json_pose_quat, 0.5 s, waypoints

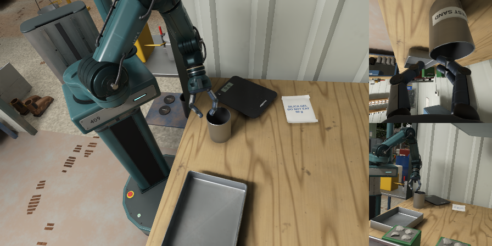R 266 282 134, 59 -21 -78, 34 94 0, 22, tips 0 -18 122, 10 18 123, -10 18 123. Camera 724 59 704, -62 19 -76, 48 86 -18
{"arm": {"position": [0.266, 0.282, 0.134], "rotation": [0.329, 0.165, 0.928, -0.058], "gripper": 0.022, "thumb": [0.000, -0.018, 0.122], "index": [0.010, 0.018, 0.123], "middle": [-0.010, 0.018, 0.123]}}

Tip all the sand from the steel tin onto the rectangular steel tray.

{"arm": {"position": [0.272, 0.280, 0.098], "rotation": [0.329, 0.161, 0.929, -0.057], "gripper": 0.020, "index": [0.010, 0.017, 0.123], "middle": [-0.010, 0.017, 0.123]}}
